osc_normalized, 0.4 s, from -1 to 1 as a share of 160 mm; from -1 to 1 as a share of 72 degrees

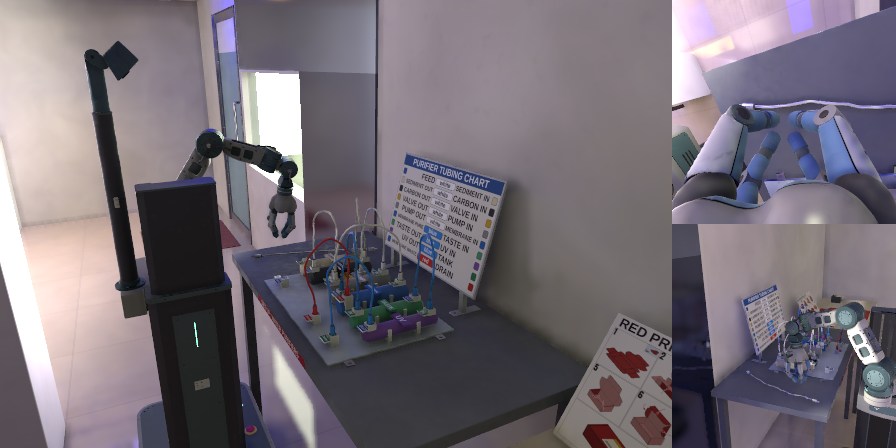R 145 -391 96, 9 13 -99, -85 -50 -15, 22, tips 0 -21 157, 20 0 158, 0 21 157, -21 0 158. Base. Camera -1597 119 728, 87 -37 -32, -40 -92 -2

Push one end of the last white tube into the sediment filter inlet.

[-0.011, 0.007, -0.071, 0.128, -0.182, 0.463, 0.72, 0.000, 0.000, 0.000, 0.000, 0.000, 0.000, 0.000, 0.000, 0.000, 0.000, 0.000, 0.000, 0.000, 0.000, 0.000]
